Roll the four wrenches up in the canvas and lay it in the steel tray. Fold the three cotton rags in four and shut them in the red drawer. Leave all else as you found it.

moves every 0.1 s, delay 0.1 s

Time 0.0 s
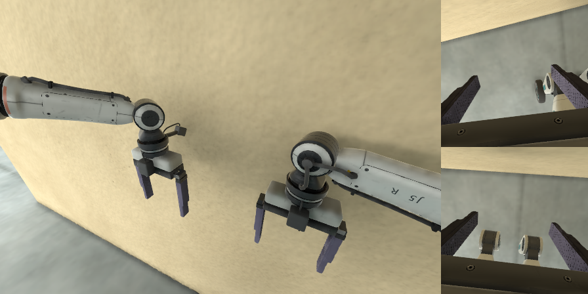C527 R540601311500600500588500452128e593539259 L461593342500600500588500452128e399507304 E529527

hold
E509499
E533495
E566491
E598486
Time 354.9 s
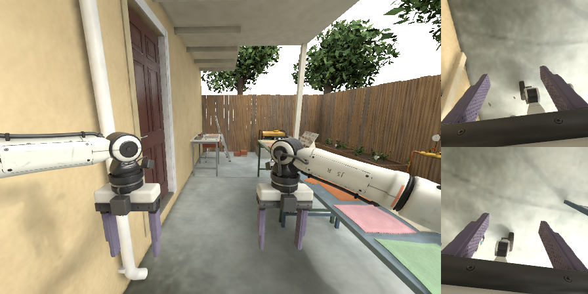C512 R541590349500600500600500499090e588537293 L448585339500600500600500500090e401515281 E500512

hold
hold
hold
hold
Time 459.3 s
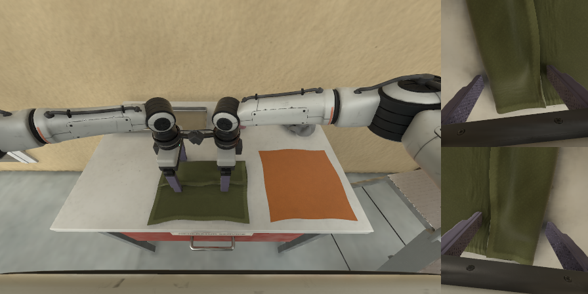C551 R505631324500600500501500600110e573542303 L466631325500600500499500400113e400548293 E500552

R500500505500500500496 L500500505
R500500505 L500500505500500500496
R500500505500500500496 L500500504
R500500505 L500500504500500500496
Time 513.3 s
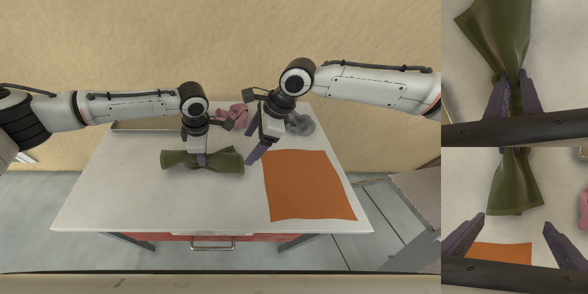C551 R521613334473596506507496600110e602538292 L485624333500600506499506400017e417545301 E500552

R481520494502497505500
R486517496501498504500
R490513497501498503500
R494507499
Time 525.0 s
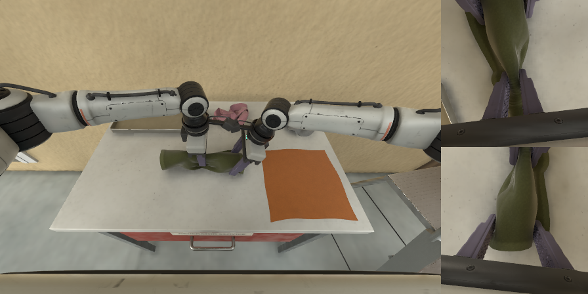C551 R511630332466594506502494600064e598548293 L485624333500600505499505400017e417545301 E500552

R500500500500500500490
hold
hold
hold
R500500501500500500490
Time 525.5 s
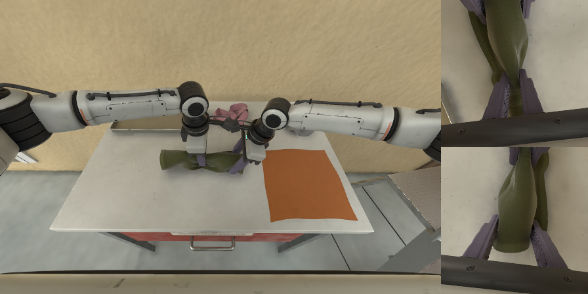C551 R511630332466594506502494600054e598548293 L485624333500600505499505400017e417545301 E500552

hold
hold
hold
R500501500500500500490
hold
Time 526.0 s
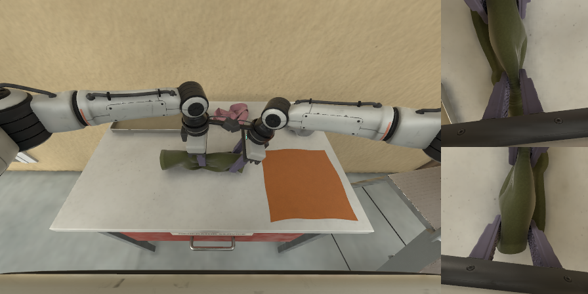C551 R511630333466594506502494600035e598549293 L485624333500600505499505400017e417545301 E500552

hold
hold
R500500500500500500495
hold
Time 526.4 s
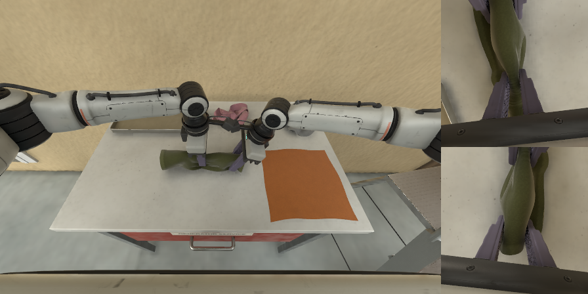C551 R511630333466594506502494600030e598549293 L485624333500600505499505400017e417545301 E500552

hold
hold
R501500500500500500490
R501500500500500500490
R500501500500500500490
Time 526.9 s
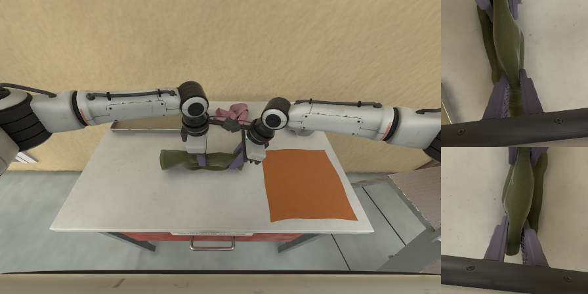C551 R512630333466594506502494600021e598549293 L485624333500600506499506400017e417545301 E500552

R500501500500500500490
R500501500500500500492
R500501500500500500492
R500501500500500500493
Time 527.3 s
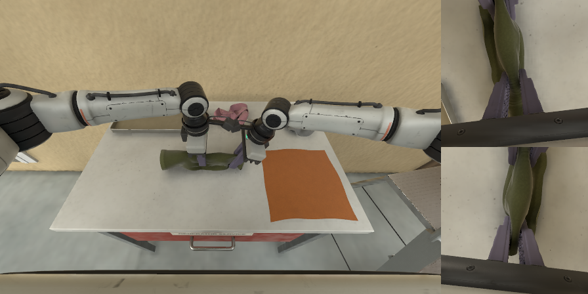C551 R512630333466594506502494600013e598549293 L485624333500600506499506400017e417545301 E500552

R500501500500500500493
R500501500499500500493
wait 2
R500499500 L500499500
R500498500 L500498500
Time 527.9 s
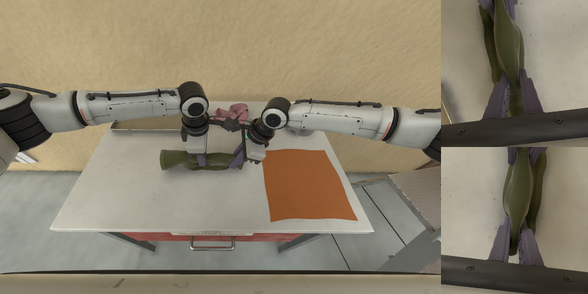C551 R512630333466594506502495600013e598549293 L485624333500600506499506400017e417545301 E500552

R500496500 L500496500
R500494500 L500496500
R499493500 L500495500
R499493500 L500495500
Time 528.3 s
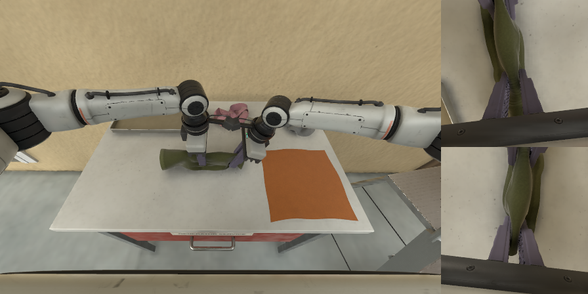C551 R512628333466594506502495600013e598548293 L485623333500600505499505400017e416545301 E500552

R499493500 L500495500
R499493500 L500495499
R499493500e500494501 L500495499
R499492499e500494501 L500495500
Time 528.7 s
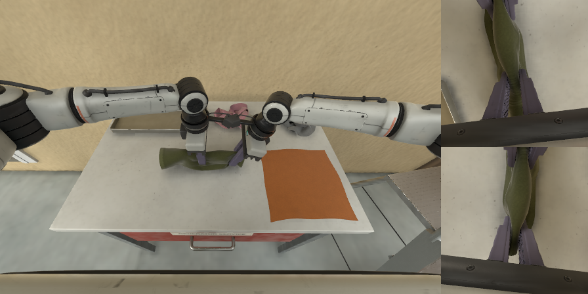C551 R511625333466594506502495600013e598546293 L485621333500600506499506400017e416544301 E500552

R499493499e500494501 L500495500
R500494500e501496500 L501496500
R500495500 L501497500
R499496500 L500498500
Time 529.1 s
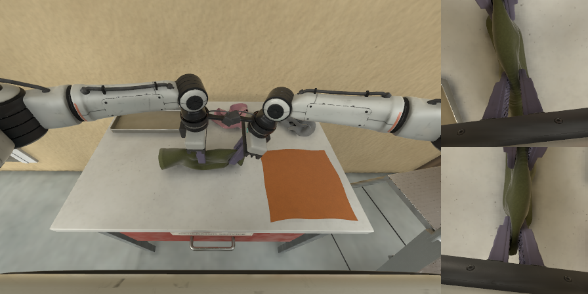C551 R511623333466594506502495600013e599544293 L485620333500600505499505400017e416543301 E500552

L500498500
hold
hold
hold
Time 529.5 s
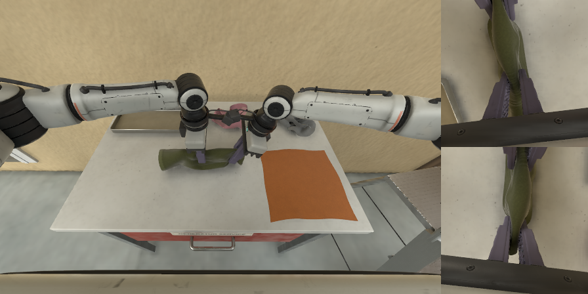C551 R511622333466594506502495600013e598544293 L485619333500600505499505400017e416543301 E500552

hold
hold
hold
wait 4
R499495500 L499495500
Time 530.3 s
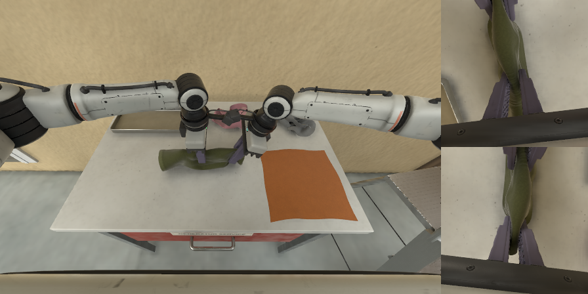C551 R511622333466594506502495600013e598544293 L485620333500600505499505400017e416543301 E500552

R497490500 L498489500
R495486501501500501500 L496483501
R493484502 L494481502
R492486503502500501500 L493483504
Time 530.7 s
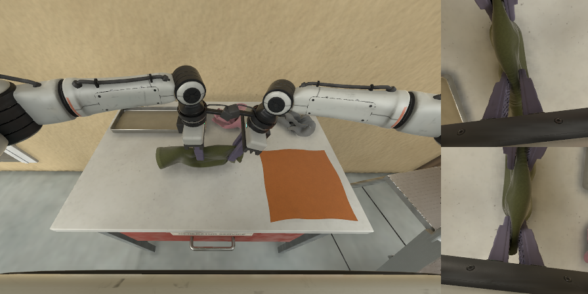C551 R509617333465594507502494600013e598542294 L484614333500600506499506400017e414541301 E500552

R490490504502500502500 L491487504
R487493505502500503500 L488491505e491493497
R484494507502500502500 L485493507501500500500e489494496
R482496508503500502500 L483494508502500500500e487494495
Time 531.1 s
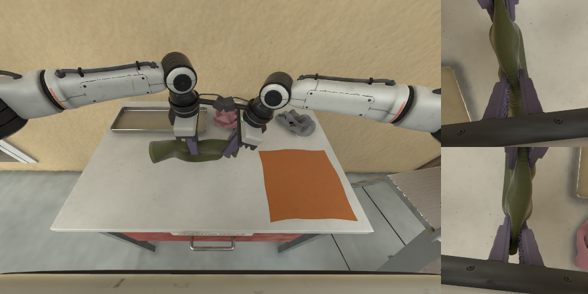C551 R504613336463592509503491600013e595541295 L478610336500600506499506400017e411538299 E500552

R480496509504500502500 L481495509
R479496510504500503500 L480495510502500500500
R478496512503501503500 L478495512
R477498511503501503500e484500506 L478496512502500500500
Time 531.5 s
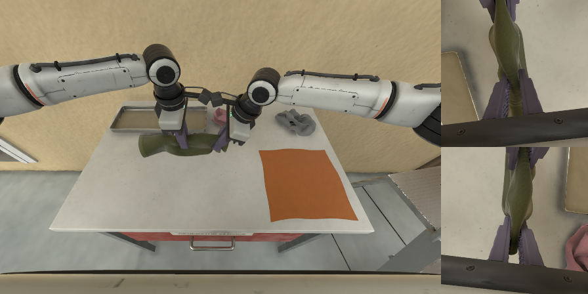C551 R495611340460590514504487599013e589542298 L469607340500600508499508400017e405536297 E500552

R478498512504501502500e483498506 L478497513
R479498513504500502500 L479497513502499500500
R480499513503500503500 L480498513
R482499514503501503500 L481498514502500500500
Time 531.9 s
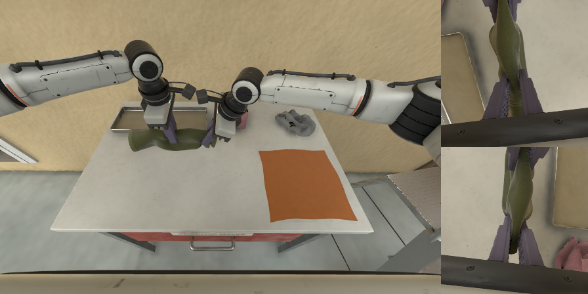C551 R485611346457588518505483598013e581543301 L460607346500599511499511401017e400536294 E500552

R484499514504501503500 L483498514
R485499514505501502500 L484498514502499500500
R486499516505501502500 L486499515502499500500
R487499518505501503500 L486499518503500500500
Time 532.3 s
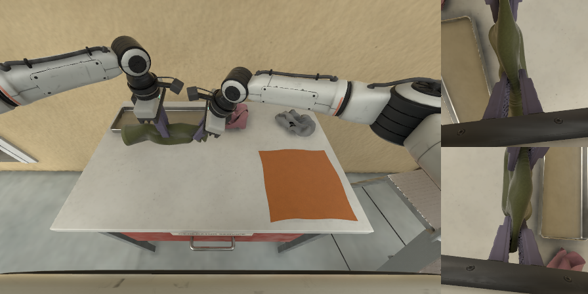C551 R479611351455586522507478597013e577544302 L454607351500599512499512401017e398536293 E500552

R487499519506501503500 L487499519
R488499520506501503500 L487499520502499501500
R489499520506501502500 L488499521503499501500
R491500521505501502500 L489499522
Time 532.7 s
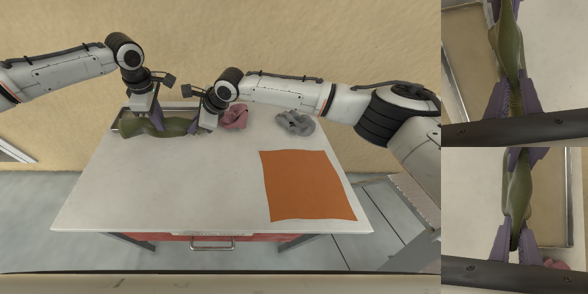C551 R474611360452583529509472595013e571546302 L448607360500599515499515401017e398537293 E500552

R492500521505501503500e490501501 L490499522502500500500
R494500522506501503500 L493499522503499500500
R496500522506501502500 L494499521
R497501521505501502500 L495500521502499500500
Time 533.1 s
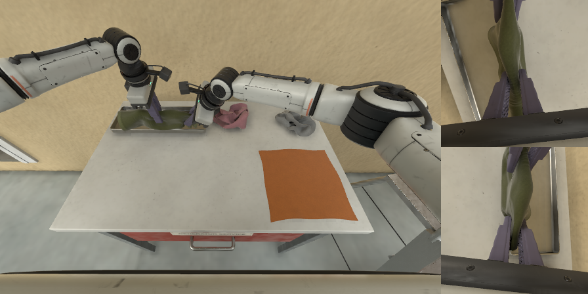C552 R470610369449579535511465593013e566547303 L445606369500598518499518402017e401537295 E500552

R499503521504501502500 L497501522503500500500e513497508
R500505520504501502500 L498502521e513499506
R501505519504501501500 L499503519503499501500e514503507
R501504516 L499504515e512504505
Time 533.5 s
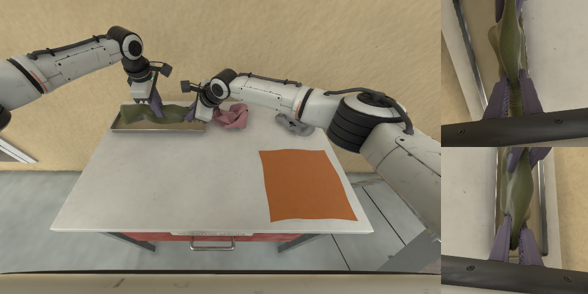C551 R469612379448575540513460591013e559550302 L444608379500598521499521402017e409538298 E500552

R502504511502501501500 L499503511e509503503
R502502506 L500500506e505498502
L500499502501500500500e500500500
Le498500499
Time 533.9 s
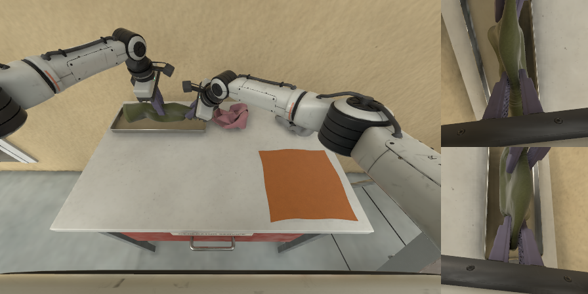C552 R469613382448574542514459590013e557551302 L444609382500597522499522403017e411538299 E500552

hold
hold
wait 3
R502502500 L499500500
R502504500 L500502500
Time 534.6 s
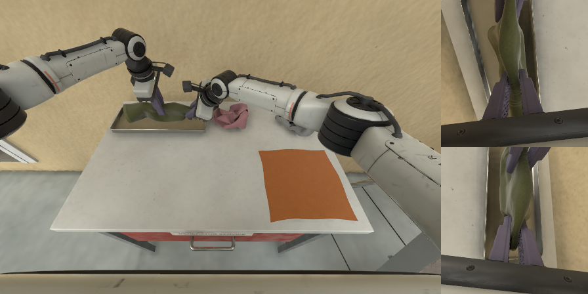C551 R469613382448574542514459590013e557551302 L444609382500597523498523403017e411539299 E500552

R502506501501500500500 L500505501501499500500
R502508501 L499506501
R501509501 L499507501
R501509502501500500500 L499508502
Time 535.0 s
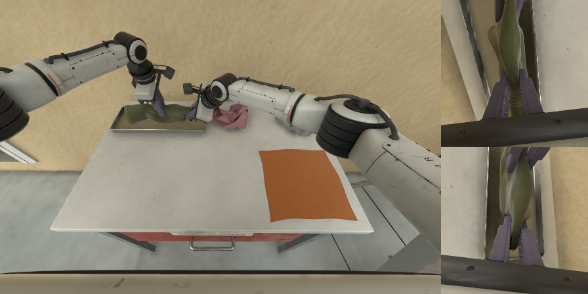C551 R469615383448574542514458590013e556552302 L444611383500597523499523403017e411540299 E500552

R502510503 L500508503501499500500
R502509503 L500507503
R502508503501501500500 L499507504
R502508504502501500500 L499507504501500500500
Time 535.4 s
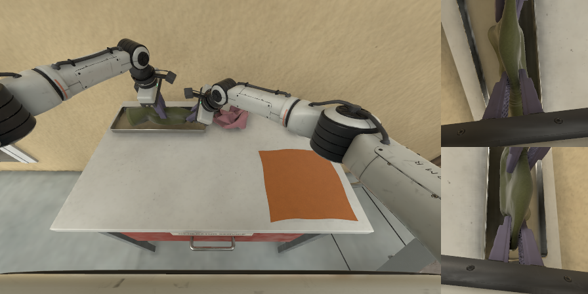C551 R469620384448574543514458590013e554555301 L444616384500597524499524403017e413542300 E500552

R501508505 L499507505502499500500
R502508505502500500500 L499506506502499500500
R502507506502501500500 L500505507502499500500
R502506507502501500500 L500505507502499500500
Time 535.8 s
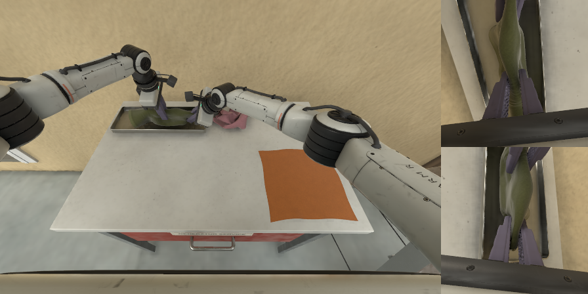C551 R469623386448573545514456589012e551557300 L444619386500597526499526403017e415544300 E500552

R501506508502500500500 L499505507502499500500
R501505508502500500500 L499505508502499500500
R502504508502501501500 L499505508
R502503508503501501500 L500506508502500500500
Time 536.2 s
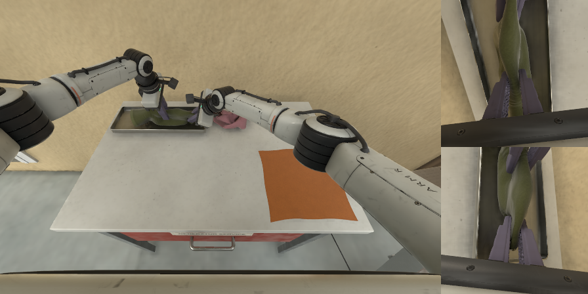C551 R469625389448572546515454588012e545559298 L444622389500596528499528404017e419546301 E500552

R501503508 L499506508
R501502508502500501500 L499506508501499500500
R501502508502500501500 L500506507501499500500
R502502508502501501500 L500507507
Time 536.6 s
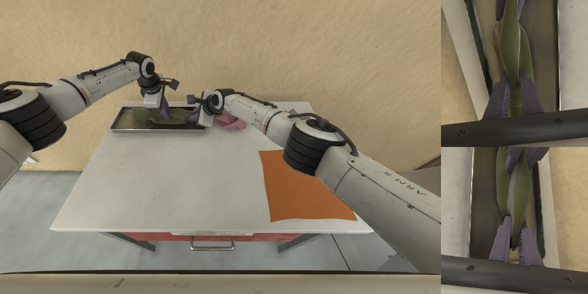C551 R469626393448570549516452586012e539559297 L444623393500596530499530404017e423547302 E500552

R501502506502501500500 L499506506501499500500
R501502504 L499506504
hold
L499506501500499500500
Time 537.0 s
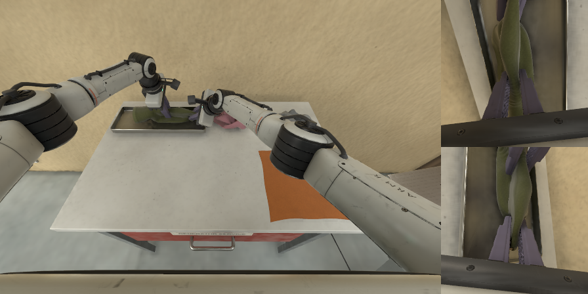C551 R469626395448569550517450585012e535559296 L444624395500595531499531405017e425548303 E500552

hold
hold
hold
hold
R501500501500500500510 L498504500500499500507
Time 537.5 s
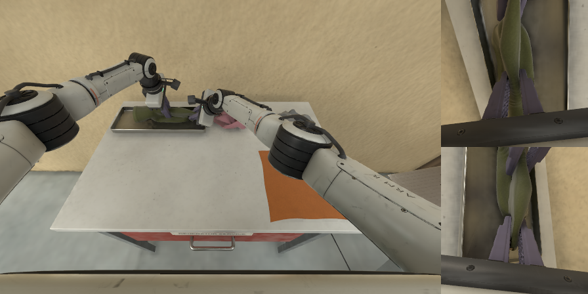C551 R469626395448569550517450585012e534558296 L444624396500595531499531405017e425548303 E500552

R501499500500500500514 L498503500499499500512
R501499499 L499502500
R501499498500500501528 L499501500499499500525
R500497498 L501499499500500500500
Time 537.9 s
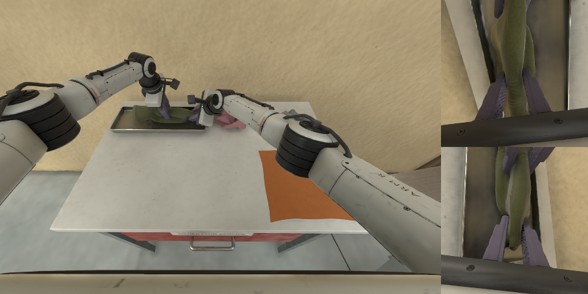C551 R469625394448569551517450585040e540559297 L444624395500595531499531405045e426548303 E500552

R499499496500499500500 L501498499
hold
hold
hold
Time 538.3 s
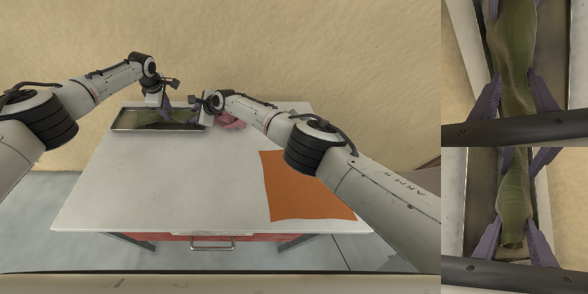C551 R469625393448569550517450585040e542560297 L444624395500595531499531405045e425547303 E500552

hold
hold
hold
R503496499 L500496499
R505491498500500500504 L500491499500500500504
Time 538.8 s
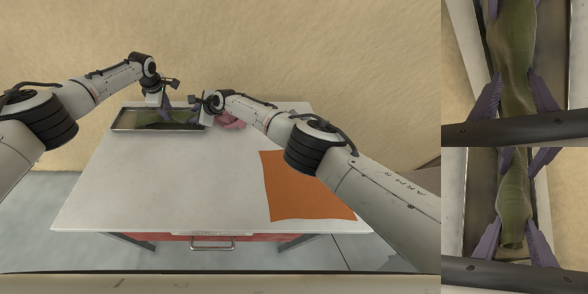C551 R469625393447569550517450585040e544559298 L444624395500595531499531405045e425547303 E500552

R508486496 L500487498
R509484494500500500506 L500484497500500500507
R512482492499500500500e531486508 L500483496
R513481491498499499500 L499483495500500500504e488487499
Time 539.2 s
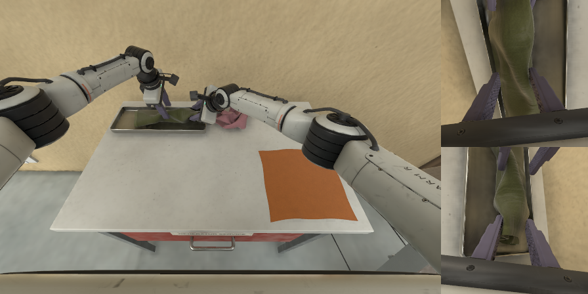C551 R473619391448569551517450585046e556555301 L444618394500595531499531405052e421544302 E500552

R515482490497499499500 L498484494e487488498
R514482489497499499503 L496484494500500499503
R515483489497499498500 L496485493
R515484489497499498506 L495486492499500500505
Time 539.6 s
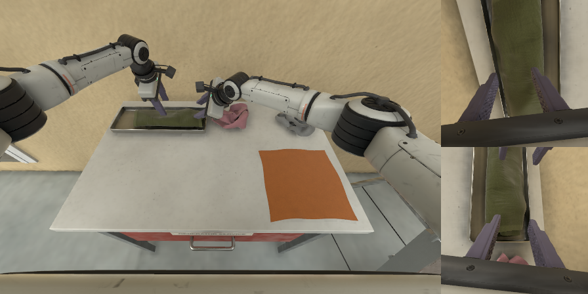C551 R479612387449571548515453587049e565551302 L443611392500595531499531405059e416540301 E500552

R515486488496499498500 L494488490498500498500
R516488488496500497507 L494488490498501496505
R516489488496500496500 L491489489497501495500
R516490487495499496508 L488490487497501494505
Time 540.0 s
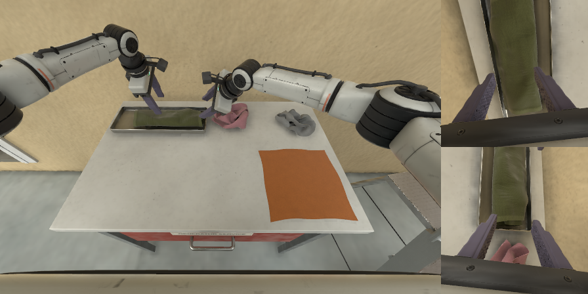C551 R485605382451575544513457589062e573546302 L440605388503596529500529404069e409538299 E500552

R516491486495499496500 L484492486497501493500
R516491485495500496506 L481492486496501493504
R516493486495500496500 L481493486496501493500
R515494488496499497504 L481494486497501494500
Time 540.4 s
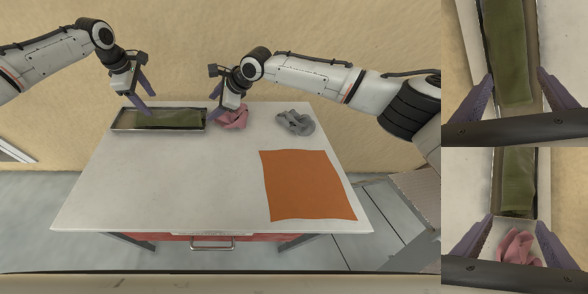C551 R493601376456581538510462592076e579541301 L434601382513596525501525403078e401537295 E500552

R512497489497499497500e509491498 L483496488498501495500
R509497492497500498500 L488497492498501497500
R504499496 L494499496
L498500499499500499503
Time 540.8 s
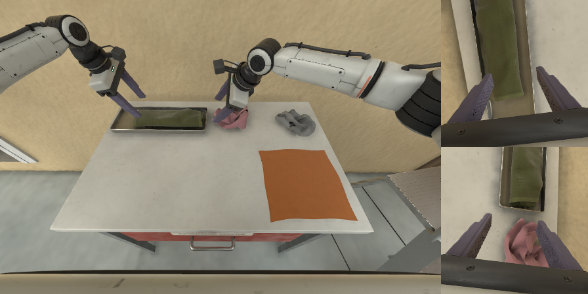C551 R498599371459585534508467594080e584538301 L426600377520596521501521402078e394538290 E500552

L500500500
hold
hold
hold
